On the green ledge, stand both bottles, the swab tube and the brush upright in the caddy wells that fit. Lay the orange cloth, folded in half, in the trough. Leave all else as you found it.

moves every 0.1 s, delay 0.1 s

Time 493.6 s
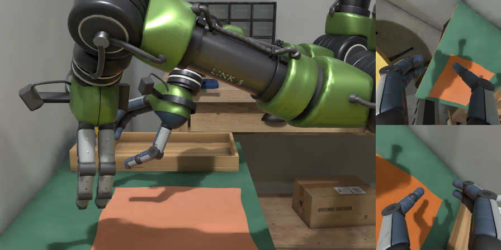C515 R469563443429570502453450573056t500463646i512536647m488536647e576528492 L463558388489599503468493595055t500537646i512464646m488465647e556527386

R554527487483529472500 L497526558499513496500
R554523487485527472500 L500526558498513496500
R554520486488525473500 L503526557498512497500
R552516487489523474500 L506525555499512497500
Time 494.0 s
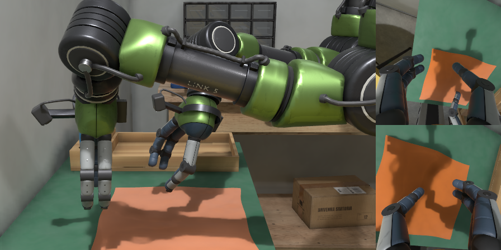C515 R488573438457590506470480593056t500463646i512536647m488536647e581529493 L461567408495600503483496598055t500537646i512464646m488465647e553527390

R549513487491521476500 L508523550499511497500
R545510487492519478500 L510520545498510497500
R539506488494516480500 L510516539498509498500
R535502490495514483500 L510512532499507499500
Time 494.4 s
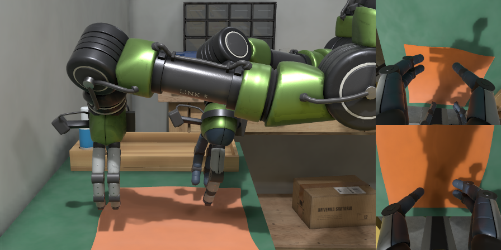C515 R505578434485599503491495599056t500463646i512536647m488536647e584529495 L464575425499600501496499600055t500537646i512464646m488465647e551526394

R526500493496510487500 L508508523500505499500
R515501496 L505505512
R506502498499502497500 L503503505500501500500
L501502501
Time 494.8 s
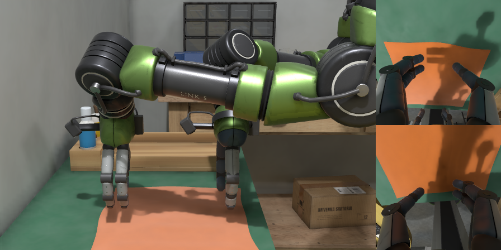C515 R513578431499600500502500600056t500463646i512536647m488536647e586530496 L466578432500600500502500600055t500537646i512464646m488465647e550526396

R501501500
hold
hold
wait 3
L500500499
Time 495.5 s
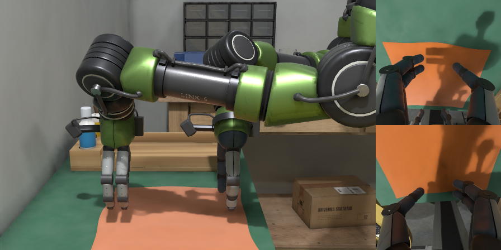C515 R513579431500600500502500600056t500463646i512536647m488536647e586530496 L466579432500600500502500600055t500537646i512464646m488465647e550526396

hold
hold
R501500500
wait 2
R500507501 L500506501
R499513501 L500513501
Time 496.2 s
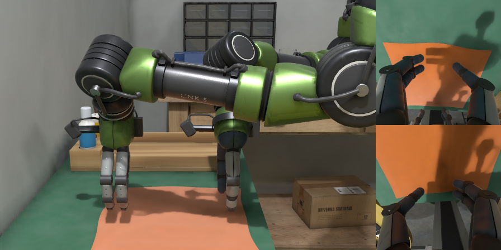C515 R513579431500600500502500600056t500463646i512536647m488536647e586530496 L466579432500600500502500600055t500537646i512464646m488465647e550526396

R499517501 L500516501
R499515501 L499515501
R500512500 L500512500
R501509500 L500509500
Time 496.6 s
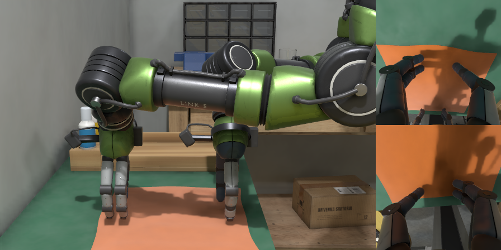C515 R513584431500600500502500600056t500463646i512536647m488536647e586530495 L465584432500600500502500600055t500537646i512464646m488465647e550525396

R501505500500500500500 L501505500
hold
Rm500499500
hold
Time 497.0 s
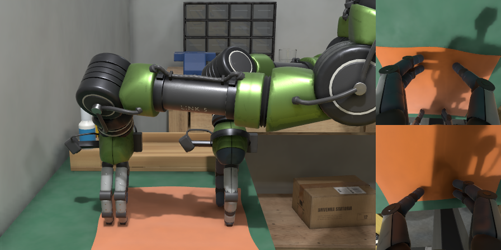C515 R512586431500600500502500600056t500463646i512536647m488537647e586529495 L465586432500600500502500600055t500537646i512464646m488464647e549525397

hold
L501501500m500499500
Rt500504500i500496500m500496500 Lt500496500i500504500m500504500
R501501501t500505500i500495500m500495500 L501500500t500495500i500505500m500505500
Lt500495500
Rt500505500i500495500 Lt500495500i500505500m500505500
Rt500505500i500495500m500495500 Lt500495500i500505500m500505500
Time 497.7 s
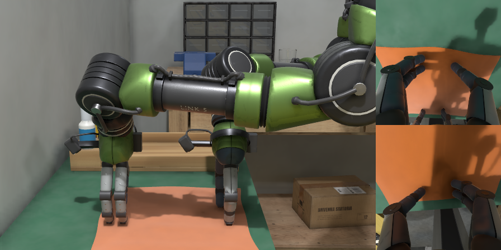C515 R512586432500600500502500600051t500466646i512532647m488535646e586530495 L465586432500600500502500600049t500533646i512467646m488467647e549525397

Rt500505500i500495500 Lt500495500i500505500m500505500
Rt500505500i500495500m500495500 Lt500494500i500505500m500505500
Rt500505500i500495500m500495500 Lt500494500i500505500m500505500
Rt500506500i500495500m500495500 Lt500494500i500505500m500505500
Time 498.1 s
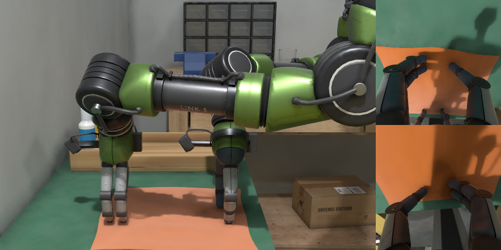C515 R512586432500600500502500600044t500470646i512528647m488533647e586530495 L465586432500600500502500600040t500528646i512470647m488471647e549525397

Rt500506500i500494500m500495500 Lt500494500i500505500m500506500
Rt500506500i500494500m500495500 Lt500494500i500505500m500506500
Rt500506500i500494500m500495500 Lt500494500i500505500m500506500
Rt500507499i500494499m500495500 Lt500493499i500505500m500506500
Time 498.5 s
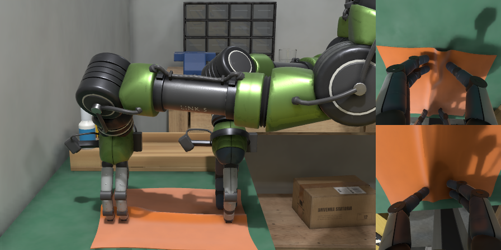C515 R512586431500600500502500600035t500474646i512524647m488528647e586530495 L465586432500600500502500600030t500523646i512475647m488477647e549525397

Rt500507499i500493499m500495500 Lt500498499i500505500m500506500
Rt500507499m500495500 Lt500499499i500506500m500506500
Rt500506500i500494500m500495500 Li500506500m500506500
Rt500505500i500494500m500494500 Li500506499m500507499
